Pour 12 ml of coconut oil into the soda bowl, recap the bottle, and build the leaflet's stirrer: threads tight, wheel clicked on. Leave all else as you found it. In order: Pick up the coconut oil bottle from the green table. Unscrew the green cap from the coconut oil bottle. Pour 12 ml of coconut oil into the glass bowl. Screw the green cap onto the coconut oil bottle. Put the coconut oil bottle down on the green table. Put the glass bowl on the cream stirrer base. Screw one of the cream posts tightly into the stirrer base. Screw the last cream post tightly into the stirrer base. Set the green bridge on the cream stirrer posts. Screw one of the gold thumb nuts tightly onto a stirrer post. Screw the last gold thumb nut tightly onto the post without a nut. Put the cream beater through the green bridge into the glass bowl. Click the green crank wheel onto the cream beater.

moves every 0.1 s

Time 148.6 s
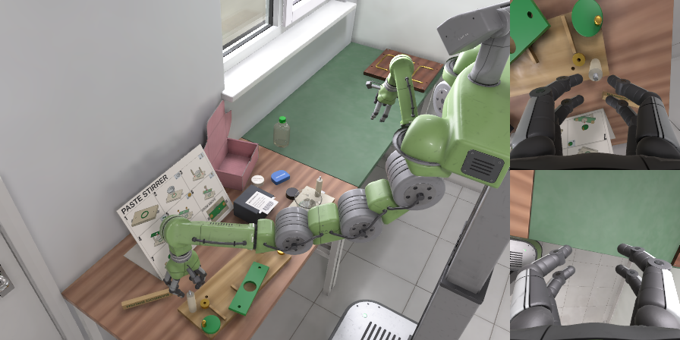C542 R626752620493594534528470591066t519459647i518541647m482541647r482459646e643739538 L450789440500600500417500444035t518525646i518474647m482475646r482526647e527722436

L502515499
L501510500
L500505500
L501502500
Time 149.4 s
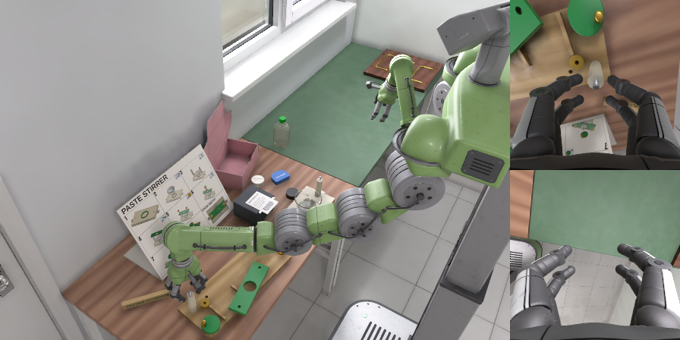C542 R626752620493594534528470591066t519459647i518541647m482541647r482459646e643739538 L450795440500600500417500444035t518525646i518474647m482475646r482526647e526722436

Lt500496500i500503500m500502500r500497500
Lt500490497i500515495m500514496r500485495
Lt500499500i500503500m500501500r500498500
Lt500499501i500504501m500503501r500496501
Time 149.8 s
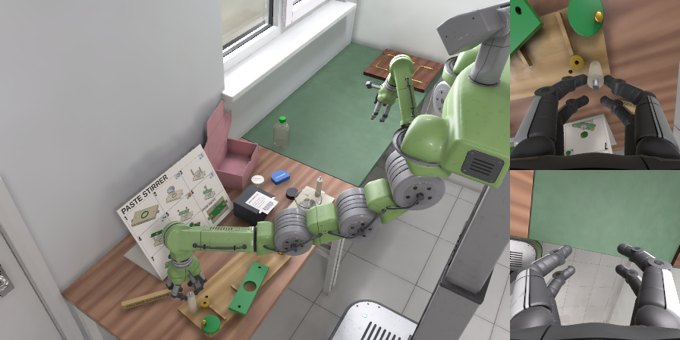C542 R626752620493594534528470591066t519459647i518541647m482541647r482459646e643739538 L450795440500600500417500444021t518519646i518482646m482484645r482515644e526722436

Lt500502501i500498501m500501502r500500502
hold
Lt500486494i500521491m500518492r500482492
Lt500472487i500538479m500534480r500466480
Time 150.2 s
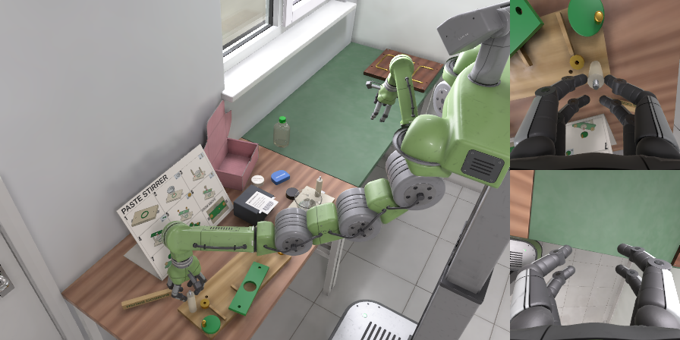C542 R626752620493594534528470591066t519459647i518541647m482541647r482459646e643739538 L450795440500600500417500444021t518519646i518483646m482487646r482513645e526722436

Lt500467482i500545471m500539473r500461473
Lt500469484i500541474m500528481r500471480
Lt500471485i500540476m500526484r500473483
Lt500473486i500538478m500524485r500476485
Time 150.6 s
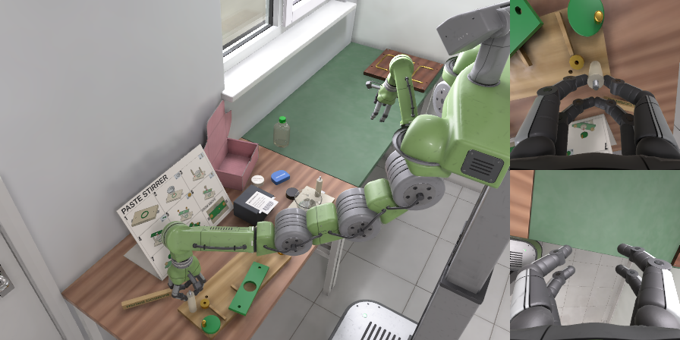C542 R626752620493594534528469591066t519459647i518541647m482541647r482459646e643739538 L450795440500600500417500444017t518517646i518484646m482495641r482505641e526722436

Lt500475488i500536480m500522487r500477487
Lt500476489i500534482m500520489r500479488
L501496500t500477489i500533482r500480488
L502492500t500478490i500532483m500519490r500481489
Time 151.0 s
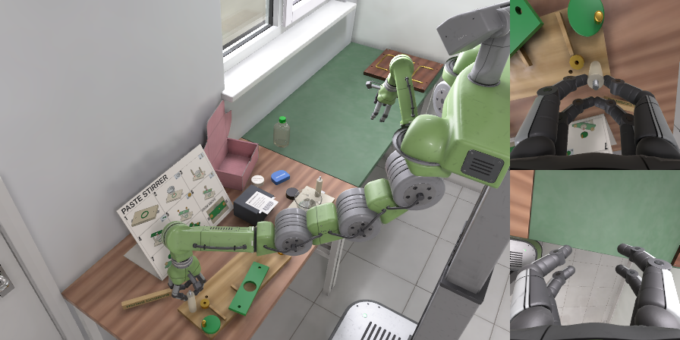C542 R626752620493594534528470591066t519459647i518541647m482541647r482459646e643739538 L450795440500600500417500444017t518517646i518484646m482495642r482505642e526722436

L503487502500499501500i500532484m500518490
L506483506500497502500i500531484r500482490
L511478514501492505500t501479490m500517490
L518477523502487508500
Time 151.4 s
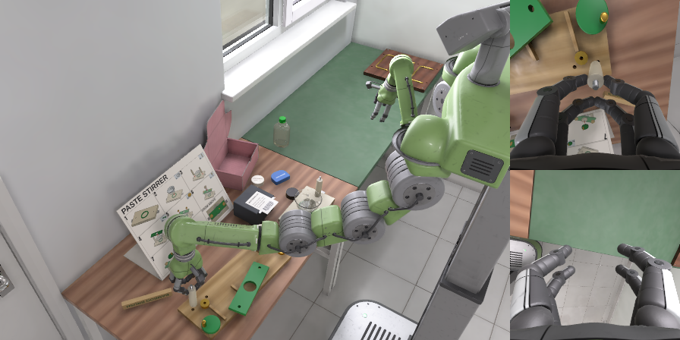C542 R626752620494594534528469591066t519459647i518541647m482541647r482459646e643739538 L451790441498600500419498441017t518517646i518484646m482494642r482505642e531726437

L526478533504482511500t500479491i500530485m500517491r500483491
L531480541506478513500
L533482545508476512500
L533483546511476510500t500480491m500516491
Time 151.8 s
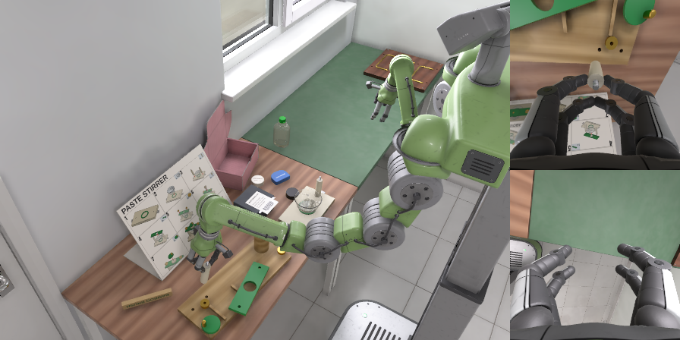C542 R626752620494594534528469591066t519459647i518541647m482541647r482459646e643739538 L463780458478598504442491419018t518517646i518484646m482494642r482505642e550738441

L533486547512476508500
L534489547513476505500i500529486m500515492r500484491
L534491546514476501500
L535492545514477498500
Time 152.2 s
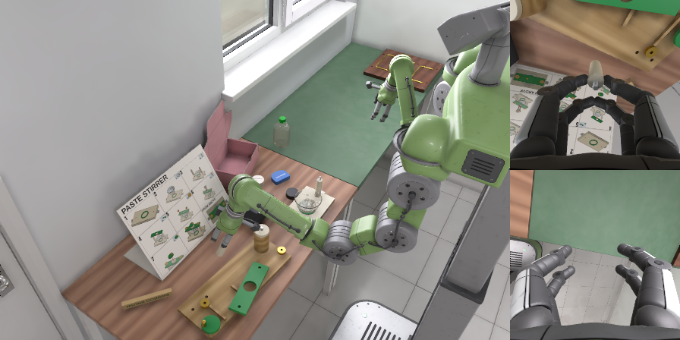C542 R626752620494594533528470591066t519459647i518541647m482541647r482459646e643739538 L476775477468594512473503404018t518517646i518484646m482494642r482505642e563744444

L536495544513478496500
L537498544512478494500
L539502542512478492500
L541504540511477491500
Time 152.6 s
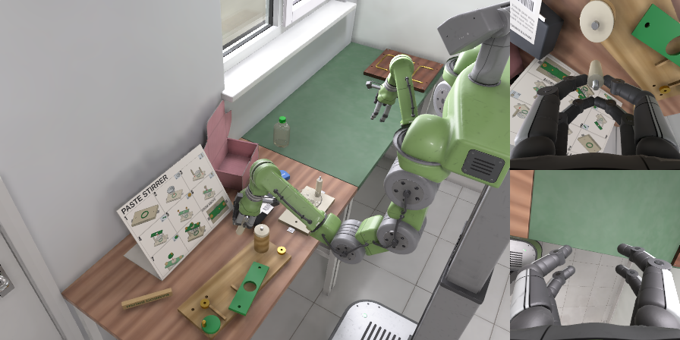C542 R626752620493594533528470591066t519459647i518541647m482541647r482459646e643739538 L489774493469594517502518402018t518517646i518484646m482494642r482505642e570746447

L543507537508477489500t500481492i500528487r500485492
L544510534506477487500
L545513531503477486500
L546517527500476485500
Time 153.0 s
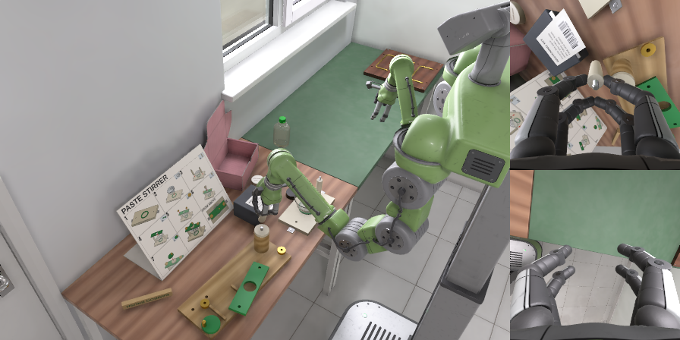C542 R626752620493594533528470591066t519459647i518541647m482541647r482459646e643739538 L510779510480597517541524412018t518517646i518484646m482494642r482505642e574747450

L547519523496476485500m500514493
L546520519494476486500
L540518514494480489500i500527487r500486492
L532515510494484491500
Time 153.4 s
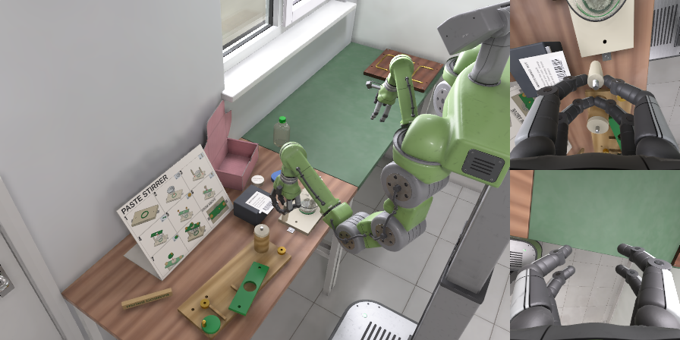C542 R626752620493594533528470591066t519459647i518541647m482541647r482459646e643739538 L526786518493600506568509428018t518517646i518484646m482494642r482505642e576747456

L521509505496490494500
L511505502498494497500
L505502499
L502500499500499499500
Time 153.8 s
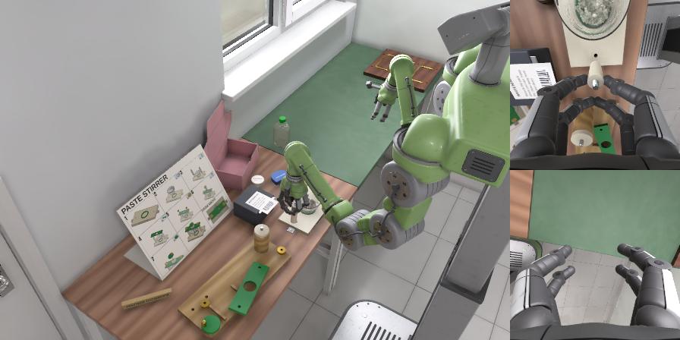C542 R626752620493594533528470591066t519459647i518541647m482541647r482459646e643739538 L534790520499600500578500437018t518517646i518484646m482494642r482505642e576747457

hold
hold
hold
hold
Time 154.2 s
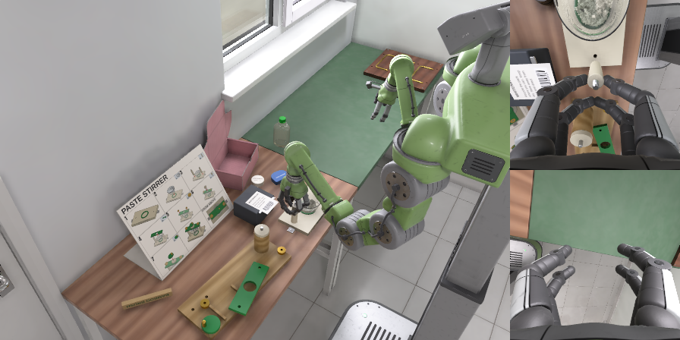C542 R626752620493594533528470591066t519459647i518541647m482541647r482459646e643739538 L535790520500600500578500438018t518517646i518484646m482494642r482505642e576747458

L500499498
L499499497
hold
hold
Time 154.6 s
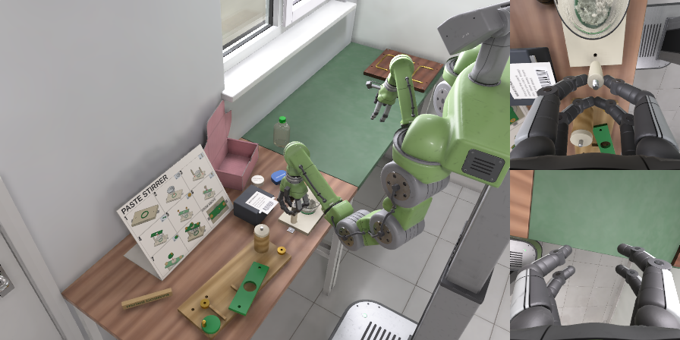C542 R626752620493594533528470591066t519459647i518541647m482541647r482459646e643739538 L534790520500600500578500438018t518517646i518484646m482494642r482505642e576747457

hold
hold
hold
hold
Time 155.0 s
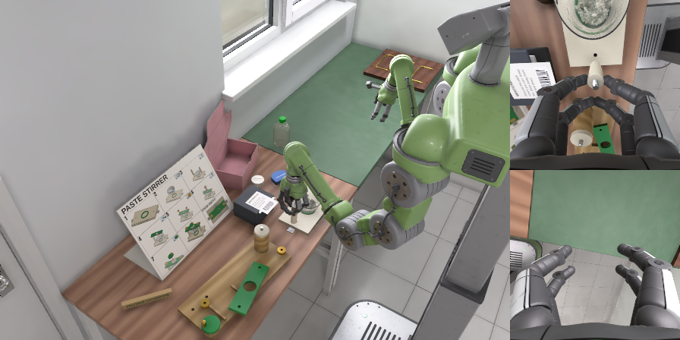C542 R626752620493594533528470591066t519459647i518541647m482541647r482459646e643739538 L534790520500600500578500438018t518517646i518484646m482494642r482505642e576747457

hold
hold
L502500500500498500500
L504500502500495500500
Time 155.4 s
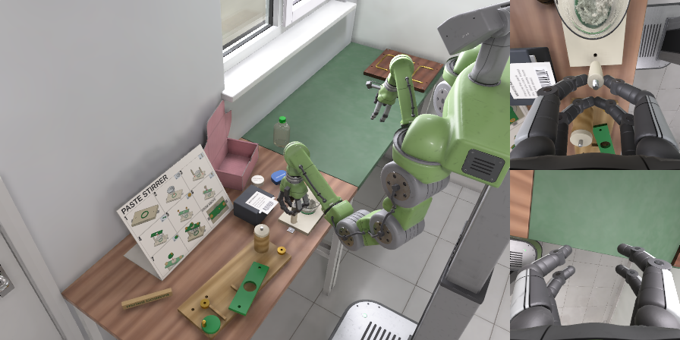C542 R626752620493594533528470591066t519459647i518541647m482541647r482459646e643739538 L535790520500600500579500438018t518517646i518484646m482494642r482505642e576747457

L506501505501491500500
L508503506501488500500
L508505505500488500500
L506505504500491500500
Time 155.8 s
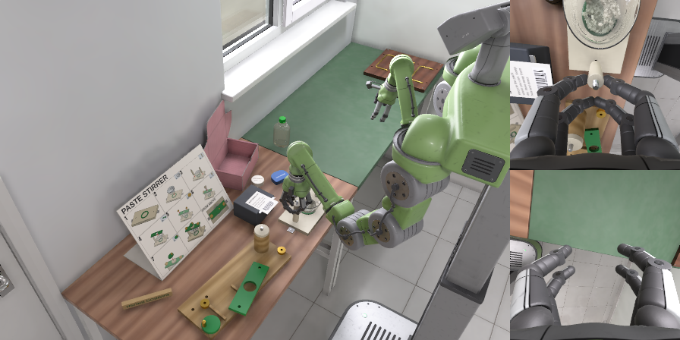C542 R626752620493594533528470591066t519459647i518541647m482541647r482459646e643739538 L537791522500600500586500449018t518517646i518484646m482494642r482505642e577747458

L504506502501495500500
L502506500
L501505498
L500502498
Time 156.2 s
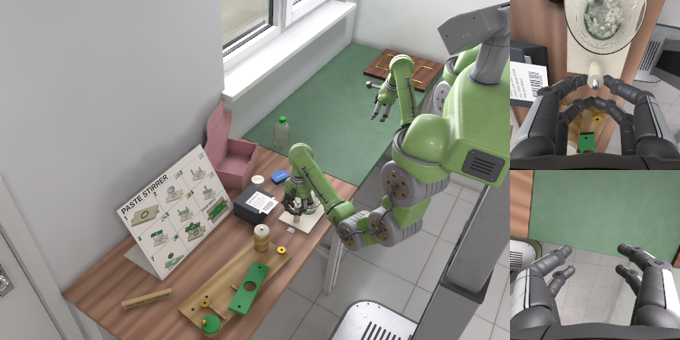C542 R626752620493594533528470591066t519459647i518541647m482541647r482459646e643739538 L538794523500600500589500454018t518517646i518484646m482494642r482505642e577748458

L500501499500500500500
hold
hold
L497501501500523500500t500486495i500521491m500511495r500489495
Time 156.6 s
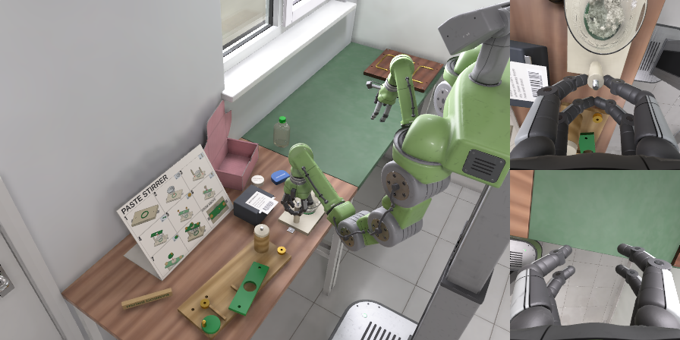C542 R626752620493594533528470591066t519459647i518541647m482541647r482459646e643739538 L538794523500600500589500455018t518517646i518484646m482494642r482505642e577748458

L495501504500547500500t500495498i500508497m500504498r500496498
L494501506500560500500t500499500i500501500m500501500r500499500
L496501507500562501500t500499500m500501500r500499500
L498501508500564501500i500501500
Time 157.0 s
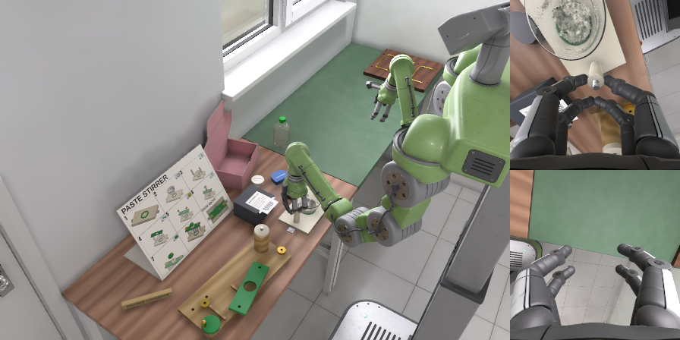C542 R626752620493594533528470591066t519459647i518541647m482541647r482459646e643739538 L536794526500600501535501406021t518519647i518483647m482493643r482506643e575746460

L501501509499564500500
L502500509500563500500r500498499
L504499508500563500500i500503499
L506499506501563500500t500497499
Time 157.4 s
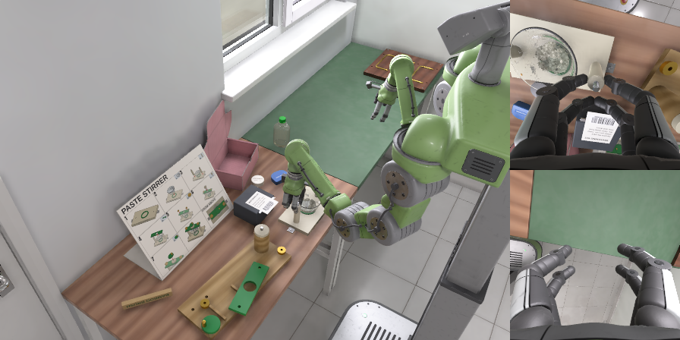C542 R626752620493594533528470591066t519459647i518541647m482541647r482459646e643739538 L537795530500600500448500414021t518519647i518482647m482493643r482506643e575744463

L507499505500563500500i500504499
L509500503500563500500t500496498m500502499
L510500501500563500500i500505499
L510499499501563500500
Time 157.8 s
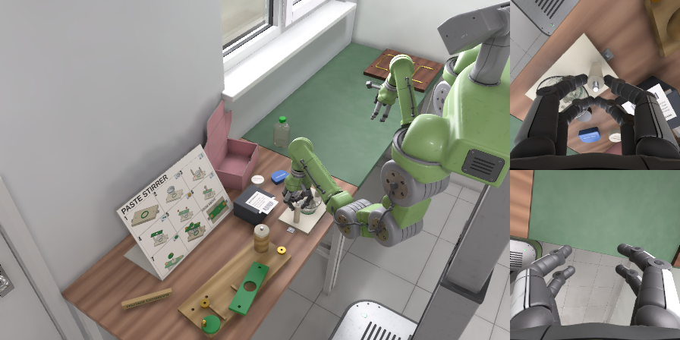C542 R626752620493594533528470591066t519459647i518541647m482541647r482459646e643739538 L540795532500600500401500487021t518519646i518482647m482493643r482506643e576742464

L510499497501563500500t500496499
L510499495500563500500i500506498
L509500493500563500500t500495499
L507500491500563500500i500506498
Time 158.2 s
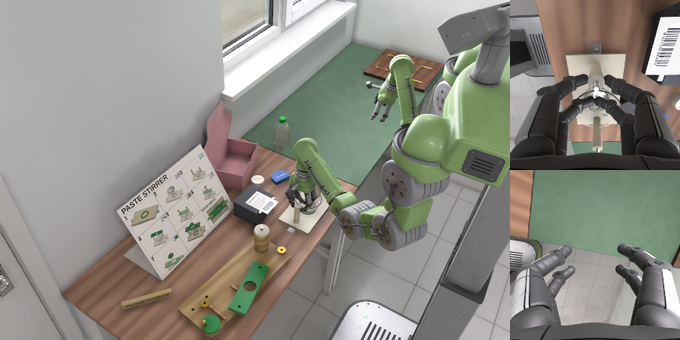C542 R626752620493594533528470591066t519459647i518541647m482541647r482459646e643739538 L544795530500600500428501569020t518519647i518483647m482493643r482506643e578741462

L505500490500563500500t499494498
L503500489500563500500i500506498
L501499489500563500500
L499499489500563500500t500494498i500507498
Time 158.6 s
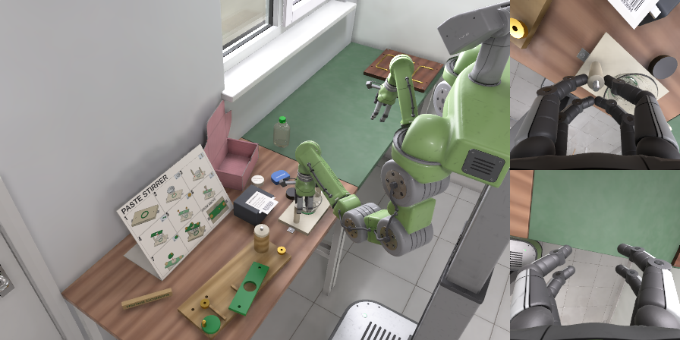C542 R626752620493594533528470591066t519459647i518541647m482541647r482459646e643739538 L545795527500600500508500600020t518519647i518483647m482493643r482506643e580740458

L496500489500563500500i500507497
L494500490500563500500t500493497
L493500492500562500500i500508497
L492499494500561500500
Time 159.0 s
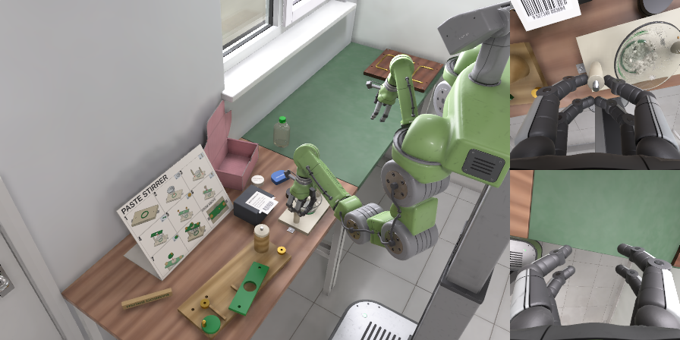C542 R626752620493594533528470591066t519459647i518541647m482541647r482459646e643739538 L543795523500600500583500556020t518518646i518483646m482493643r482506643e580737456

L492499495500556500500
L494499497500536500500t500493498
L498499498500515500500i500509497
Lt500492498
